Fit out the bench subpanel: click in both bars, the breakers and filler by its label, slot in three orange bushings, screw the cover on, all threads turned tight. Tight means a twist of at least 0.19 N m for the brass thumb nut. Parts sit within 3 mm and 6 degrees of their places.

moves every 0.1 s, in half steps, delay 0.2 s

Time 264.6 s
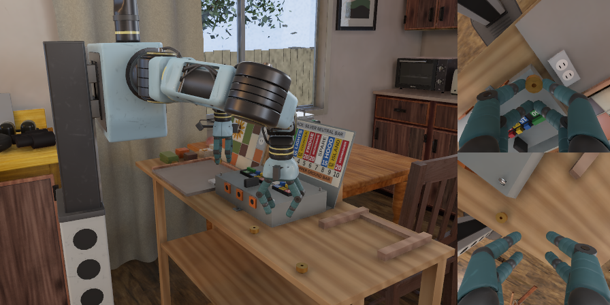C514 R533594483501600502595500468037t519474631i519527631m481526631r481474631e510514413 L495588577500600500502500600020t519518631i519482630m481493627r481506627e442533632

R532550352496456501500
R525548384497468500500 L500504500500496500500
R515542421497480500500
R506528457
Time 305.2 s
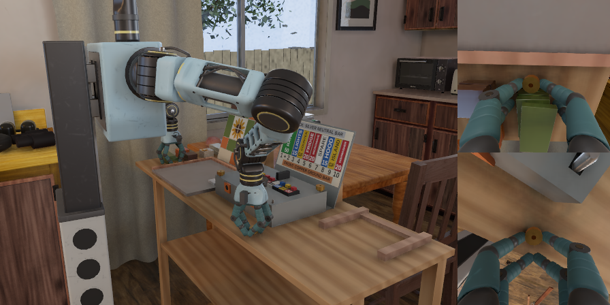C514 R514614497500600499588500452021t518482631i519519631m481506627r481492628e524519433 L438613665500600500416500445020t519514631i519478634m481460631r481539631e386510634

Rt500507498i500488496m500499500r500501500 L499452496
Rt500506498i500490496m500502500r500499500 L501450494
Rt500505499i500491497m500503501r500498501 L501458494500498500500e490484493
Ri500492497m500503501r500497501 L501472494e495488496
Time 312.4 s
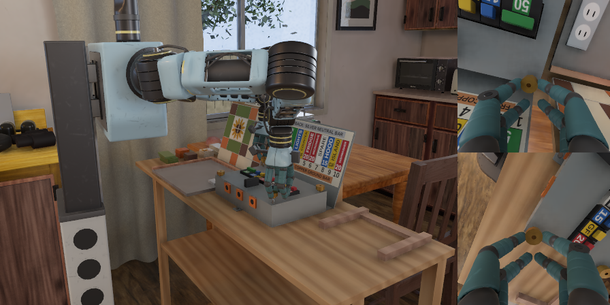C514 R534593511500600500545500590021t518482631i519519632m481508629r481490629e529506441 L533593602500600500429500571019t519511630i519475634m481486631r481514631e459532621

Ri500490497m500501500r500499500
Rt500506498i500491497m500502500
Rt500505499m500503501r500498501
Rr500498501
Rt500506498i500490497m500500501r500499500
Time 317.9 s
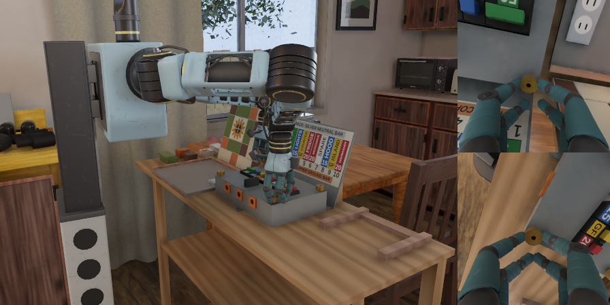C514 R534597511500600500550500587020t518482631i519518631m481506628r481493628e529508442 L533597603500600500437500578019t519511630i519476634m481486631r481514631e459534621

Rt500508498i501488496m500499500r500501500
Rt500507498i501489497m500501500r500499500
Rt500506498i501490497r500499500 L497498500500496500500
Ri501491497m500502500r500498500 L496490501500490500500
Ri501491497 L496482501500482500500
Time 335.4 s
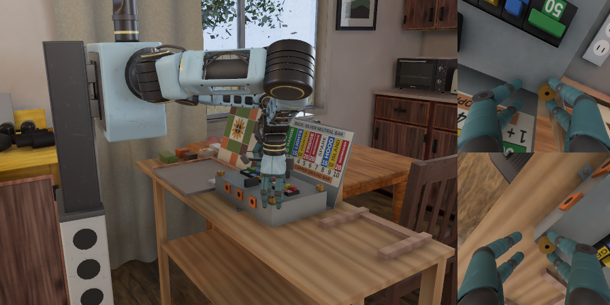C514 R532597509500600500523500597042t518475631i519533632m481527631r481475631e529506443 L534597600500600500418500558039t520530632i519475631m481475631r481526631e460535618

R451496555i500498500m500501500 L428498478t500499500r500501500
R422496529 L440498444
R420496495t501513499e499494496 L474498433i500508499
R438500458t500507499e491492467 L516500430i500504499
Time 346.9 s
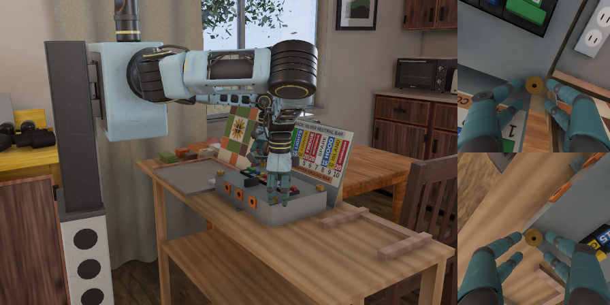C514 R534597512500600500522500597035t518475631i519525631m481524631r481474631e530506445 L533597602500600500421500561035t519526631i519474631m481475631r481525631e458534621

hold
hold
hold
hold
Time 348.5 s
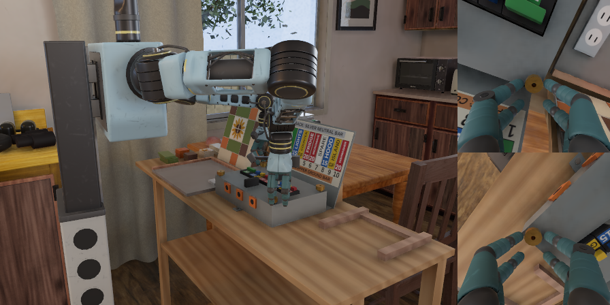C514 R534597512500600500522500597023t518481631i519520631m481519631r481481631e530506445 L533598602500600500421500561023t519519632i519480632m481481631r481519631e459535620

Rt500523487i500465479m500469479r500531480 Lt500475486i500537477m500532480r500468480
R497498500500502500500t500529483i500458470m500464472r500536472 L499498498500504500500t500474485i500539475m500531478r500468479
R498498497500520500500m500472478r500528478 L500496497500520500500t500472485i500540473m500525482r500475482
R495498493500540500500t500531483i500457469m500471478r500530477 L504496495500540500500t500471484i500542470m500526480r500474480
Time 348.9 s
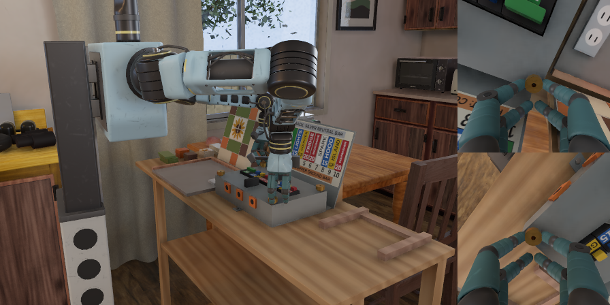C514 R534597512500600500522500597019t519482630i519517630m481505626r481494626e530506445 L533598602500600500421500561019t518518630i519482631m481495626r481506626e459535620

R494498492500556500500 L504496492500554500500
R493496490500562500500 L504496492500562500500t500472484
R493496490500566500500t501530484 L503496490500564500500t500475487i500538475m500523484r500477484
R493498490500568500500 L503496490500566500500t500472484i500541471m500526480r500474480
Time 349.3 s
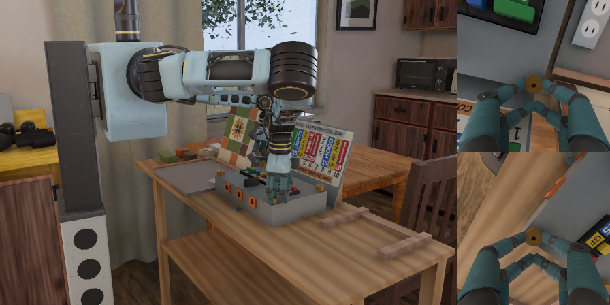C514 R534598511500600500538500593018t518483629i519517630m481504625r481495626e530506444 L533598602500600500432500574018t519517630i519483630m481496625r481505625e459534620

R491498491500568500500 L502496489500568500500
R490498493500564500500e498502494 L502496489500564500500
R491498494500548500500e500496500 L499496491500548500500
R495498496500530500500e500498500
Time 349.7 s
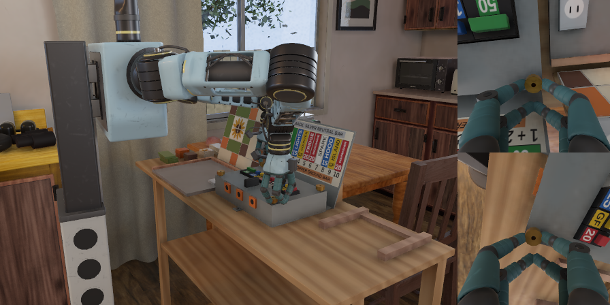C514 R533598510500600500571500571018t517483630i519517630m481504625r481495626e529507442 L534598600500600500466500594017t520517629i519483630m481496625r481505625e461533619

R496498498
hold
hold
hold
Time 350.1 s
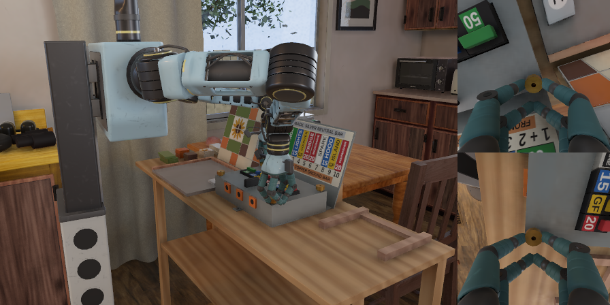C514 R533597509500600500581500559018t517483630i519517630m481504625r481495626e529507441 L535598599500600500481500598018t521517629i519483630m481496625r481505625e461533619

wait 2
Lt497473485i501541470
Ri499457469 L498494497i501541470
Ri499457468 Li501541470
Ri499457468 Li502541470
Ri498457468 Li502541470
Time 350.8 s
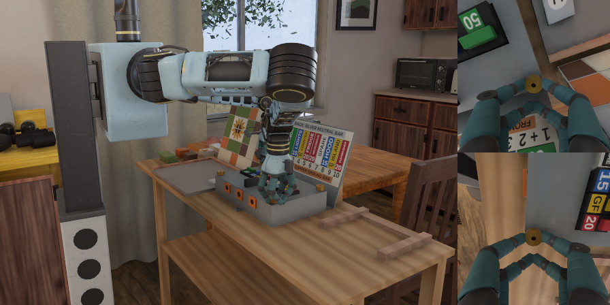C514 R533597509500600500581500559018t517483630i519517630m481504625r481495626e529507441 L535598599500600500481500598018t520517629i519483630m481496625r481505625e461533619

Ri498457468 Li502541470
Ri498457468 Li502541470
Ri498457468 Li502541470
Rt501516493i499475488m500484490r500517490 Lt499485494i501524489m500514492r500486492
Rt500499500i500499500m500501500r500501500 Lt501500500i500500499m500499500r500499500
Rt500498500i500502500m500502500r500498500 Lt500502500i500498500m500498500r500502500
Rt500496500i500504500m500504500r500496500 Lt500503500i500496500m500496500r500504500
Rt500497500m500503500r500496500 Lt499503500i500497500
hold
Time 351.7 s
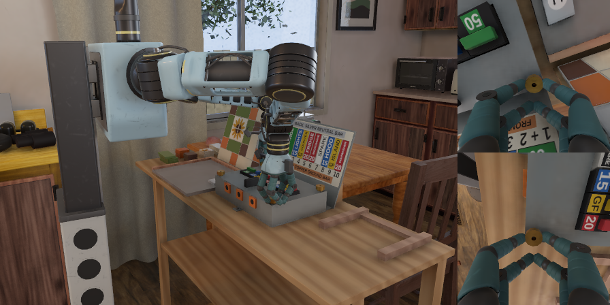C514 R532597509500600500581500558023t517480630i519520631m481507626r481493627e529507441 L535598599500600500481500598023t520520630i519481630m481493626r481507626e461533619

Rt500501500i500501500 Li500499500
Rt501500500m500508502r500493502
Rt501499501i500501500m500511504r500490503
Rt502498501i500502500m500512504r500490503 Lt500499500m500494502r500506502
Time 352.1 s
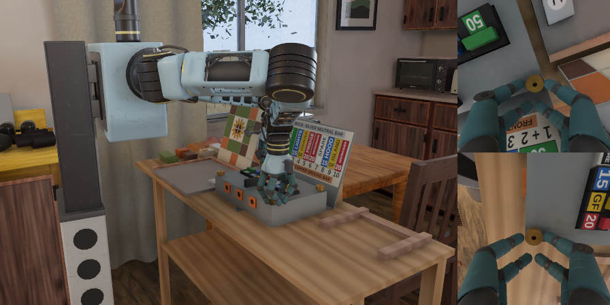C514 R533597509500600500582500558028t517478630i519522631m481509626r481489627e529507441 L535597599500600500482500598028t519522630i519478630m481491626r481510626e461533619

Rt501498501m500509503r500492502 Lt500500501i500499501m500490504r500510504
Rr500495502 Lt500501500m500489504r500511504
Rm500503501r500496501 Lt500501500i500498500m500491503r500508503
Rm500502501 Lt500501500i500499500m500494502r500506502
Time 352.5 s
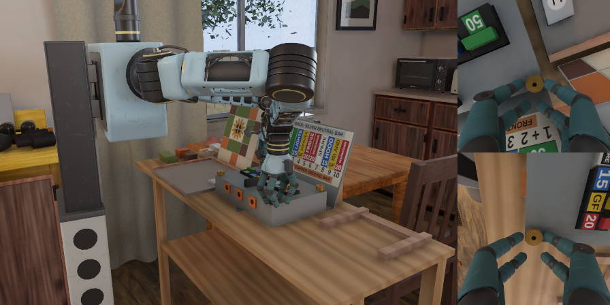C514 R532597509500600500582500557031t518477631i519524631m481521630r481479630e529507441 L535597599500600500482500598028t519522631i519478631m481485628r481515628e461533619

Li500499500m500496501
Lr500503501
hold
L498502501m500499500
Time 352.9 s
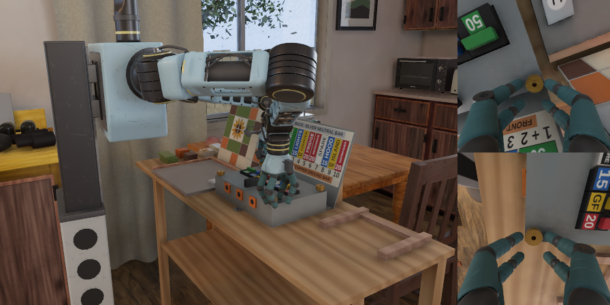C514 R532597509500600500582500558031t518477631i519524631m481524631r481476631e529507441 L535597599500600500482500598030t519523631i519476631m481477631r481523631e461533619

Lt499501500
hold
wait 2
R498484497 L497480500
R496468491 L497460500
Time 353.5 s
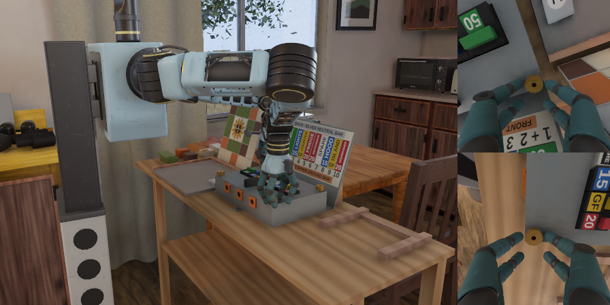C514 R532597509500600500582500558031t518477631i519524631m481524631r481476631e529507441 L535598599500600500482500598031t518524631i519476631m481477631r481523631e461533619

R492440479 L497424500
R489422464 L497396500
R486414453 L496372501
R485418452 L490364500
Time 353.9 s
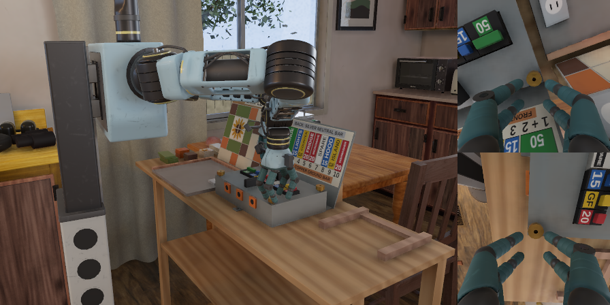C514 R532590507500600500582500557031t518477631i519524631m481524631r481476631e527504436 L535588599500600500482500598031t518524631i519476631m481477631r481523631e461529621

R486434460 L472384505
R490454473 L451420511
R494474485 L442482515
L444536515
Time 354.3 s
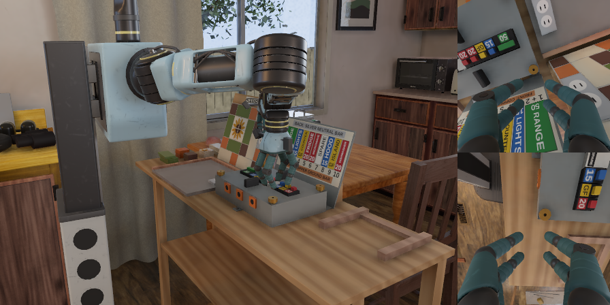C514 R530579500500600501582499557031t518477631i519524631m481524631r481476631e521502427 L532570600500600500482500598031t518524631i519476631m481477631r481523631e459523625

L461558511
L477552506
L488532501
hold
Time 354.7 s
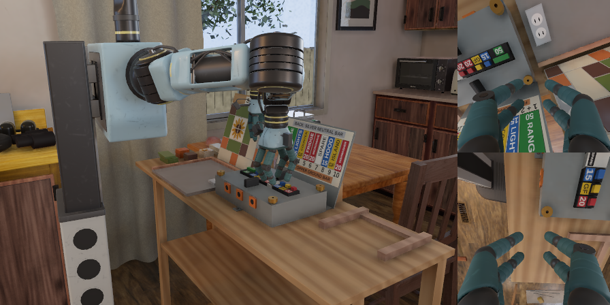C514 R530577499500600500582500558031t518477631i519524631m481524631r481476631e520502426 L525575602500600500482500598031t518524631i519476631m481477631r481523631e454524628

hold
hold
hold
hold
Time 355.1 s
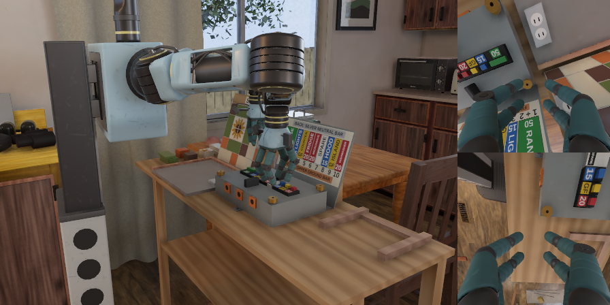C514 R530577499500600500582500557031t518477631i519524631m481524631r481476631e520502426 L524578602500600500482500598031t518524631i519476631m481477631r481523631e453526628

hold
hold
hold
hold
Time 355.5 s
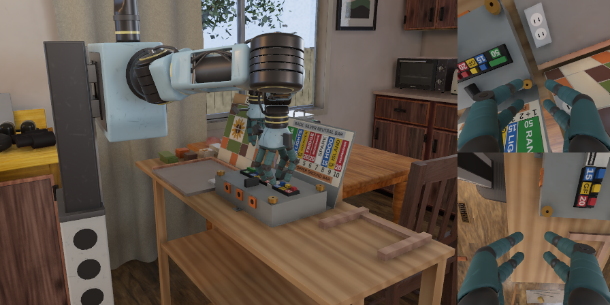C514 R530577499500600500582500557031t518477631i519524631m481524631r481476631e521502426 L524578602500600500482500598031t518524631i519476631m481477631r481523631e453526628

hold
hold
hold
hold
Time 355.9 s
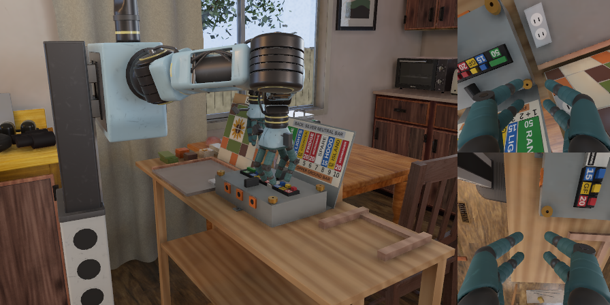C514 R530577499500600500582500557031t518477631i519524631m481524631r481476631e521502426 L524578602500600500482500598031t518524631i519476631m481477631r481523631e453526628

done
